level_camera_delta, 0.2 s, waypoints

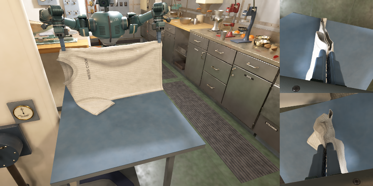R -463 312 1022, 6 98 -19, -28 20 94, 4. L 132 310 1198, 5 98 -20, 27 -21 -94, 4. Base. Camera 1490, 0 52 85, 100 0 0

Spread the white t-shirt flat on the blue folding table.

R500477507498500499502 L501476507498500499496 B500500500
